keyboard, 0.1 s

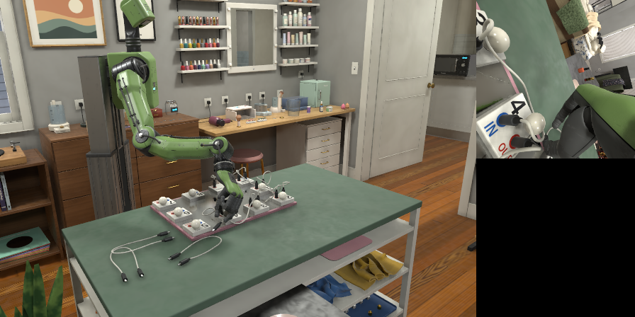R -61 521 1090, -43 85 -31, 72 11 -68, 12, tips 15 28 124, 15 66 126, 7 44 75, -10 40 66. Base. Camera 1415, -1 29 96, 100 2 0

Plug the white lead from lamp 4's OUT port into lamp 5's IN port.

> a3 f5 s2
